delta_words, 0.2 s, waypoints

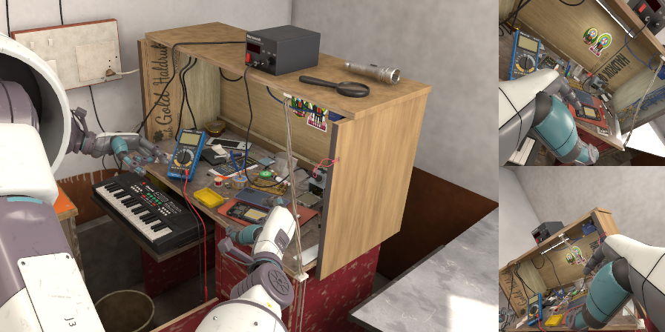R 19 600 892, -42 33 84, 75 -40 53, 52, tips 22 8 153, 22 106 154, 8 55 93. L -245 643 1193, 78 37 -51, -50 -13 -86, 52, tips 22 -8 153, 21 -106 154, 8 -55 93. Base. Camera 1592, 1 47 88, 100 -3 0

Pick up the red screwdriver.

R right 7 up 3 away 10 tipnear 5 ccw 4 tipright 8 close 1t500501500i500499500m500500500 L right 17 down 12 near 13 tipaway 6 cw 6 tipleft 5 close 2t500498500i500500500m500500500 B500500500
